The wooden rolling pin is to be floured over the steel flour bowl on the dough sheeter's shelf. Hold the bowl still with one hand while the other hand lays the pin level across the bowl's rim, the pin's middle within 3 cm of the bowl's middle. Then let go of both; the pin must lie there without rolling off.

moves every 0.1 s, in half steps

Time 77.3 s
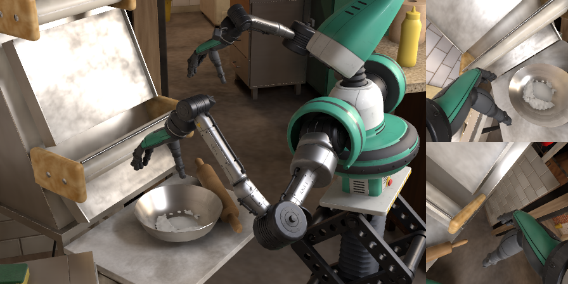C526 R491662691500600501414500551096t515488623i521606624m504606625r487607622l472604602e568645735 L464682583501600500587499450096t515512623i521394624m504394625r487393622l472396602e533690533

hold
R508510491500496500500
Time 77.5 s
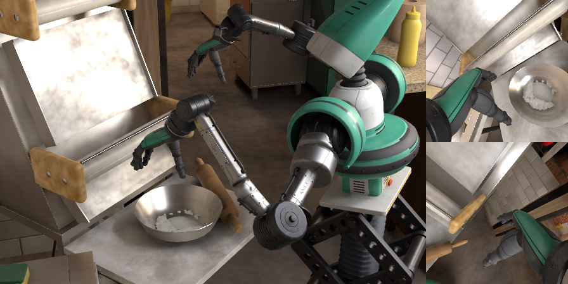C526 R492662691500600501414500551096t515488623i521606624m504606625r487607622l472604602e568645735 L464682583501600500587499450096t515512623i521394624m504394625r487393622l472396602e533690533

R519526477498488500500
R534546460496480501500
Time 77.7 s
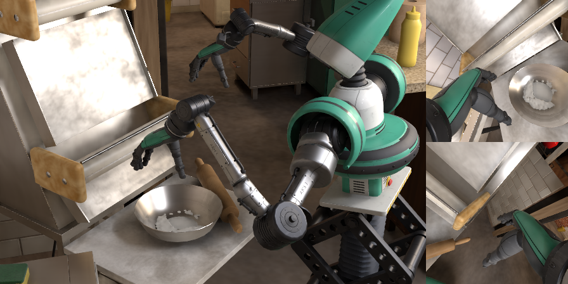C526 R494666688500600500411500546096t515488623i521606624m504606625r487607622l472604602e568647737 L464683583501600500587499450096t515512623i521394624m504394625r487393622l472396602e533690533

R545560445494474501500 Lm500501500r500501500
R550568438494472501500t500506501i500494501m500494500r500494500l500496502 L502498500t500494501i500506501m500506500r500506500l500504502
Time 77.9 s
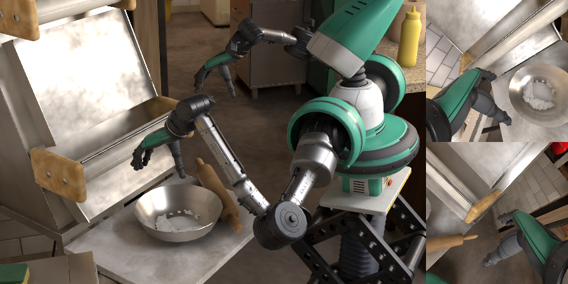C526 R499673681500600498407501536096t515488623i521605624m504606625r487606622l472604602e569650739 L464682583501600500587499450096t515512623i521395624m504394625r487394622l472396602e533690533

R549572432494470501500t500511501i500489501m500488500r500488500l500491504 Lt500489501i500511501m500512500r500512500l500509504
R542574431494468499500t500511501i500488501m500488500r500488500 Lt500488501i500512501m500512500r500512500
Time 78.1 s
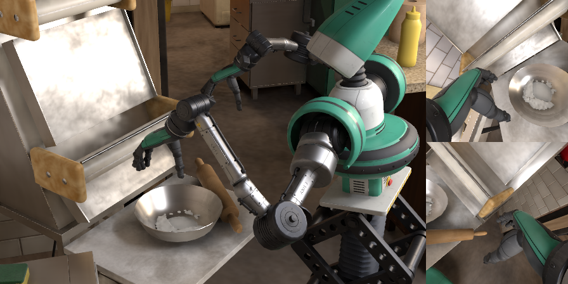C526 R504681674500600496403501525086t515496624i521596626m504598625r488598622l472598605e570655741 L464682583501600500587499450086t515504624i521403626m504403625r488402622l472402605e533690533

R532574429494468499500t500506500i500495500m500495500r500495500 Lt500494500i500505500m500505500r500505500
R520578426494466501500r500496500l501497502 Lt500499500i500500499r500504500l500503502
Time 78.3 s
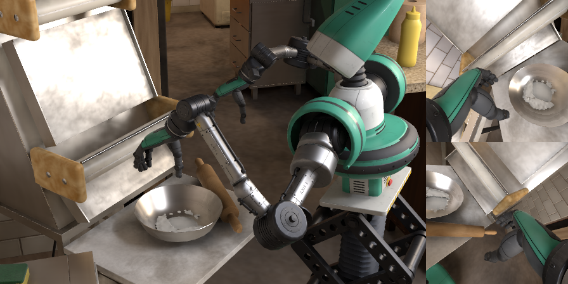C526 R508689666500600494401501513079t515500624i521593626m504594625r488595622l472596606e569659741 L464682583501600500587499450079t515500624i521407626m504406625r488406622l472404606e533690533

R506580426494466501500t500505500i500498500m500499500 Lt500495500i500502500m500502500
R489580429492466500500t500502500m500497500 Lt500498500m500503500
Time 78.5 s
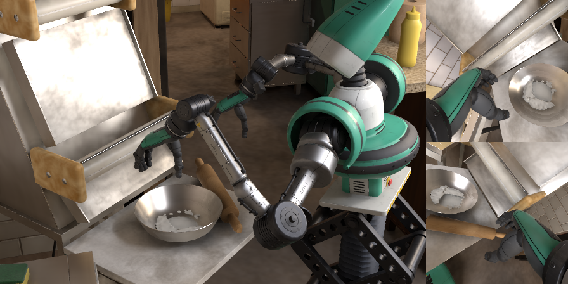C526 R508698658501600492400501500076t515502624i521592626m504594625r488592622l473594607e567664739 L464682583501600500587499450076t515498624i521407625m504407625r488408622l472406607e533690533

R472578432492464500500t500504500i500499500m500499500 Lt500495500m500501500
R464572440494468501500t500508500i500496500m500497500 Lt500501500m500501500
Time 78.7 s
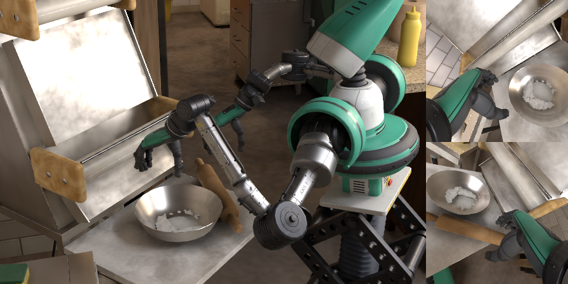C526 R504706651503599489401501486074t515504624i521592626m504593625r488592622l473594608e565669737 L464682583501600500587499450073t515496624i521409626m504408625r488408622l472406608e533690533

R460562454494472501500t500499500i500499500m500499500 Lt500501500
R464548467496478501500t500497500
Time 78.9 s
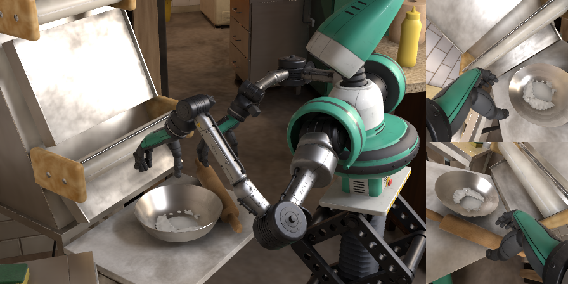C526 R500713646504599488403501477070t515505624i521590626m504592625r488592622l473594608e562673733 L464682583501600500587499450074t515497624i521409626m504408625r488408622l472406608e533690533

R470536478495484503500i500502500
R480522488
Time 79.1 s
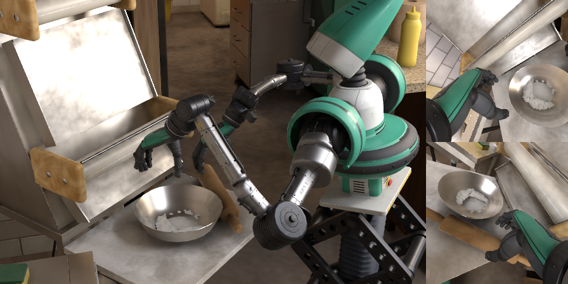C526 R498716643504599487404500472074t515503624i521591626m504592625r488592622l473594608e561676731 L464682583501600500587499450074t515498624i521409626m504408625r488408622l472406608e533690533

R490508498498498502500
R498500502500500500500
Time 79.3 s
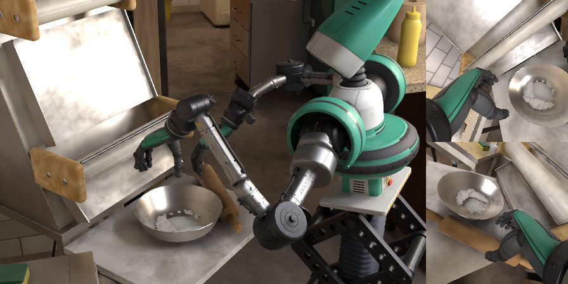C526 R497717643504599486404500471074t515503624i521591626m504592625r488592622l473594608e561676731 L464682583501600500587499450074t515498624i521409626m504408625r488408622l472406608e533690533

hold
hold
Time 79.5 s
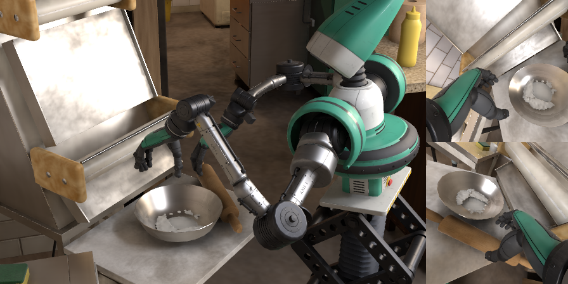C526 R497717643504599487404500471074t515503624i521591626m504592625r488592622l473594608e561676731 L464682583501600500587499450074t515498624i521409626m504408625r488408622l472406608e533690533

R500516498
R503544493t500501500m500499500e501528494
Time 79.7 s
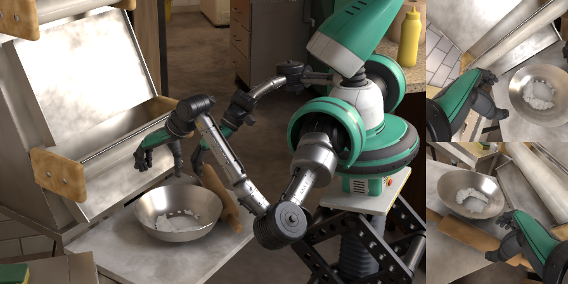C526 R497719643504599487404500471074t515503624i521591626m504592625r488592622l473594608e561677731 L464682583501600500587499450074t515498624i521409626m504408625r488408622l472406608e533690533

R504564489t500505500i500496500m500495500r500495500l500496501
R504568489
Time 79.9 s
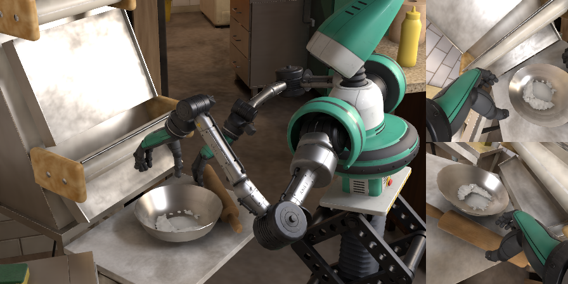C526 R498727642504599487404500471069t515505624i521589626m504589625r488589622l473591608e561681730 L464682583501600500587499450074t515498624i521409626m504408625r488408622l472406608e533690533

R504558491t500505500i500496500m500495500r500495500l500496501
R503542494500500502500t500505500i500496500m500495500r500495500l500493501
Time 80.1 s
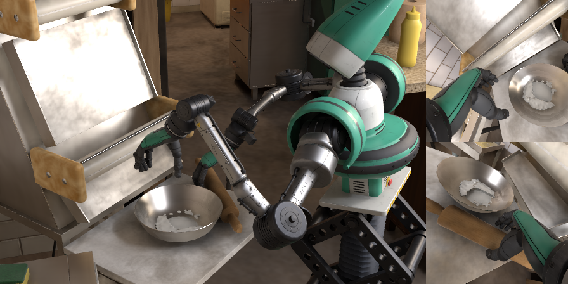C526 R498733641504599487404500471064t515508624i521587626m504586625r488587622l473589609e561684729 L464682583501600500587499450074t515498624i521409626m504408625r488408622l472406608e533690533

R500524498i500496500m500495500r500495500
R500510500t500504500i500496500m500495500r500495500l500495500
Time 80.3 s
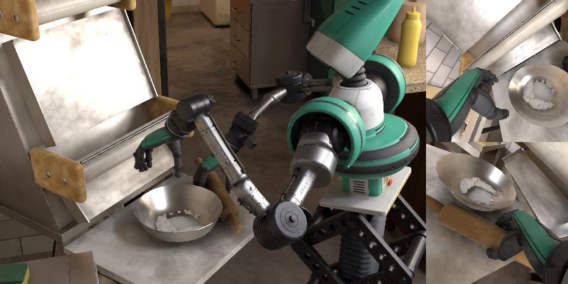C526 R498735641504599487404500471059t515510624i521584626m504583625r488583622l473583610e562685729 L464682583501600500587499450074t515498624i521409626m504408625r488408622l472406608e533690533

Rt500499500i500496500m500495500r500495500l500497500
Rt500499500i500495500m500495500r500495500l500497500
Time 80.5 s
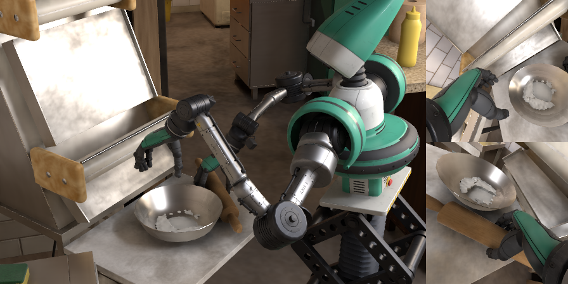C526 R498735641504599487404500471056t515510624i521582626m504580625r488580622l473582609e562686729 L464682583501600500587499450074t515498624i521409626m504408625r488408622l472406608e533690533

Ri500495500m500495500r500495500l500496500
Ri500495500m500495500r500495500
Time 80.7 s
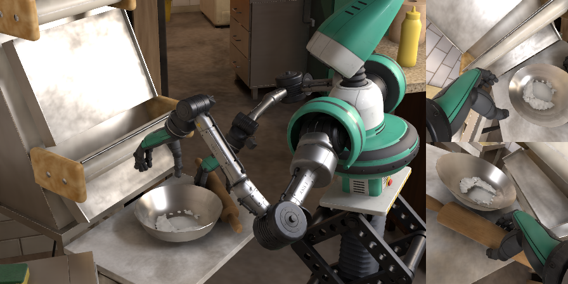C526 R498735641504599487404500471054t515509624i521579626m504577626r488577622l473579609e562686729 L464682583501600500587499450074t515498624i521409626m504408625r488408622l472406608e533690533

Ri500495500m500498500r500495500l500497500
Ri500495500m500501500r500501500l500496500
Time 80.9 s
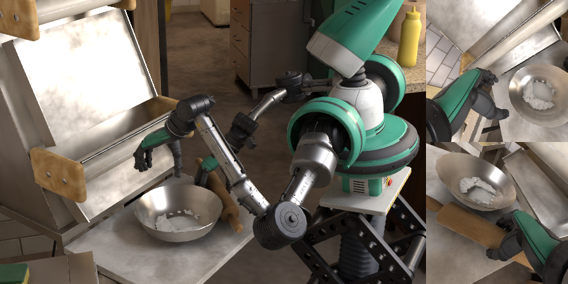C526 R498735641504599487404500471053t515508624i521576626m504576626r488575622l473577609e562686729 L464682583501600500587499450074t515498624i521409626m504408625r488408622l472406608e533690533

Ri500494500m500501500
Rt500508500i500497499m500497499r500499500l500495500
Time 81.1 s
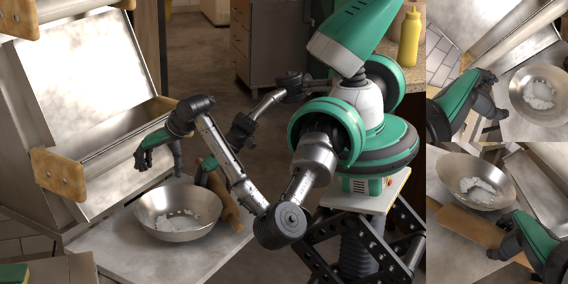C526 R498735641504599487404500471053t515508624i521574626m504577626r488577622l473575609e562686729 L464682583501600500587499450074t515498624i521409626m504408625r488408622l472406608e533690533

Rt501520498i500492498m500494498l500497500
Rt502531495i500487497m500491498r500496499l500499500
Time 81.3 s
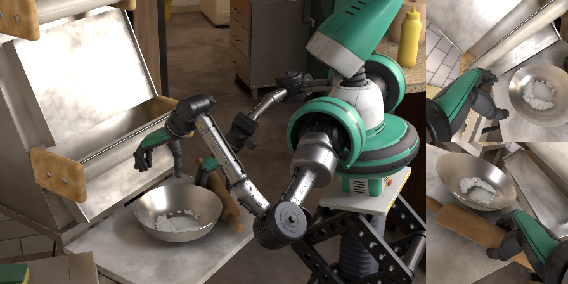C526 R498735641504599487404500471050t515510624i521574625m504574625r488575622l473575609e562686729 L464682583501600500587499450074t515498624i521409626m504408625r488408622l472406608e533690533

Rt502531494i500486497r500496499 Lt500499500
R506494499t502532494i499484497m500491498 L498502500500496498500t500494500i500505500m500506500r500506500l501506502
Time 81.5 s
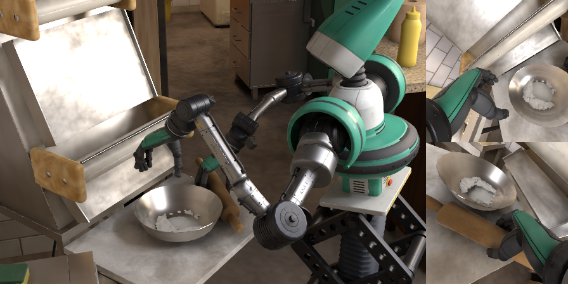C526 R498735641504599487404500471049t515511624i521574625m504574625r487575621l473575609e562686729 L464682583501600500587499450074t515497624i521409626m504408625r488408622l472407608e533690533

R514486499500500502500t502531494 L496508497501488496500t500488500i500511500m500512500r500512500l501511502
R523470494499502504500 L493516495501478494500t500488500i500511500m500512500r500512500l500511501
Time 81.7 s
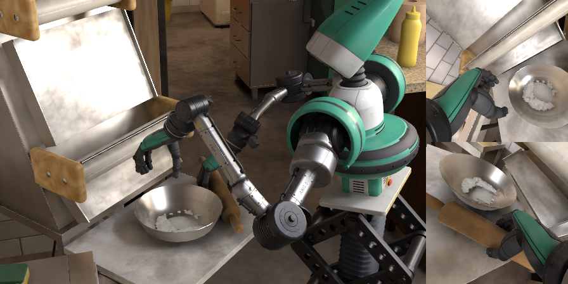C526 R500734640503599487404499471048t516511624i520575626m504574625r487575621l473575609e562685730 L464684583503600500589497455058t515490625i521416626m504417625r488417622l473415610e533690533

R530454489499502506500i500483496 L491520494503470493500t500489500i500511500m500512500r500512500l500510500
R530436479499502508500 L489522494504466491500t500490500i500512500m500512500r500512500l500509499
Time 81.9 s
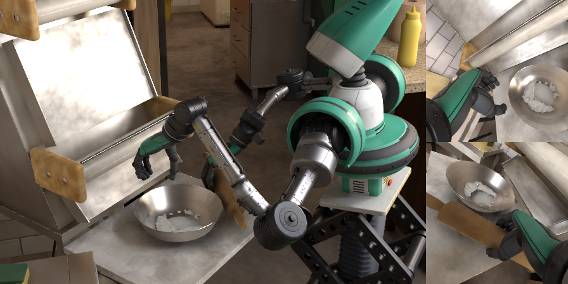C526 R503729639500599486404496472048t516511624i521574625m504574625r487575621l473575609e562684730 L463686582506600502594495466045t515483625i521423626m504424625r488424622l473421609e534690533

R522424468498502510500 L487522492502464488500t500491500i500505500m500505500r500505500l500504500
R502424456498504512500 L487522492502464488500t500498500i500506500m500505500r500504500l500504500
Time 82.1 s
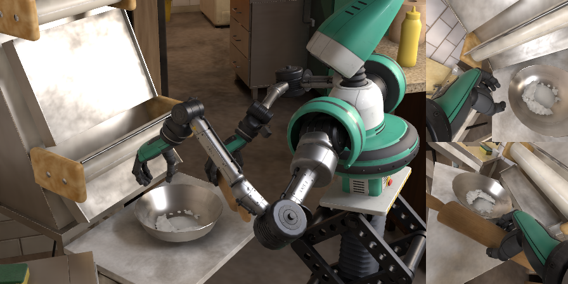C526 R505720635496599485404492473048t516511624i521574625m504574625r487574621l473575609e561681730 L461689581510599504597491480035t515478625i521427626m504428625r488428622l473424609e533689532

R481434448498504512500 L485524491502464490500t500497500r500502500l500503500
R462448442496504511500e469488447 L485524491502466490500t500498499i500504499
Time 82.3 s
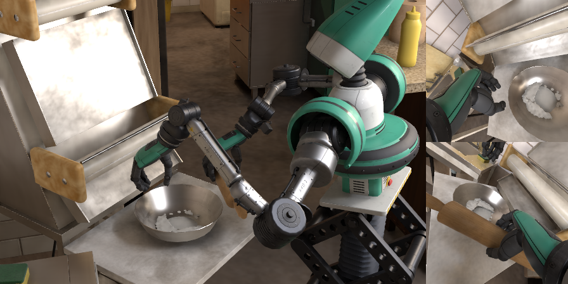C526 R502714629491598484404487475048t516511624i521574625m504574625r487574621l473575609e558678725 L460691581513599506599487493032t515477625i521430626m504430625r488430622l473427609e533688532

R450464440495504513500e468476441 L487524493504466491500t500492498i500505499m500503499l500502500
R442480440497504514500t500531494e470466441 L489522494504464491500t500499500i500501500m500501500
